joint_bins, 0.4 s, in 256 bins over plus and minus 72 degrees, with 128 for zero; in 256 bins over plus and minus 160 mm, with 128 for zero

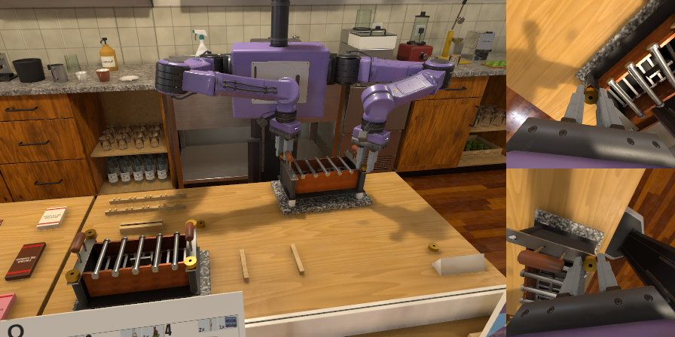R joints 100 20 80 126 65 94 127, 296 7 139, 0 0 -100, -78 -63 0, 25. L joints 95 75 81 132 -59 -104 -136, 382 253 139, 0 0 -100, -71 -70 0, 24. Torso joints 751. Base. Camera 1268 -112 636, -87 1 -49, 2 100 0

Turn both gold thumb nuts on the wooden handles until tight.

127 128 129 128 127 130 141 56 128 128 128 127 128 129 113 54 128 128 128 128
